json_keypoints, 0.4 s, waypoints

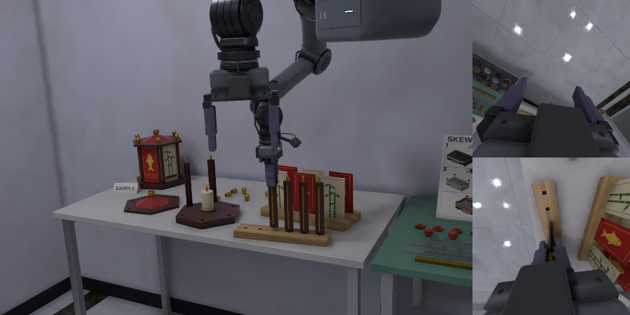R 156 -314 190, -1 0 -100, -62 -78 0, 18. L 440 330 462, 0 0 -100, 94 -34 0, 94. Base. Camera 681 1125 628, -27 -94 -23, -96 29 -5
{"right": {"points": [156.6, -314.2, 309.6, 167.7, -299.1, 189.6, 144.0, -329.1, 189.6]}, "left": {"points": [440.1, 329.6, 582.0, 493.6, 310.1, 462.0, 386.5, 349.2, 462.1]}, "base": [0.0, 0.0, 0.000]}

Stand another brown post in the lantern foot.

{"right": {"points": [188.7, -349.7, 346.1, 195.5, -342.5, 226.1, 181.2, -356.5, 226.2]}, "left": {"points": [440.0, 329.5, 581.9, 493.4, 310.0, 461.9, 386.3, 349.1, 462.0]}}
